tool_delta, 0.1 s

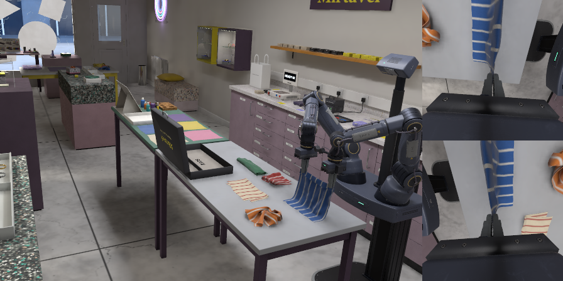R 504 752 1936, 0 100 0, -90 0 -43, 2. L 592 751 1753, -1 100 0, 90 0 43, 2. Base. Camera 1774, 1 30 95, 100 -4 0

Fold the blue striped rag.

R500476519500500500498 L500524520500500500498
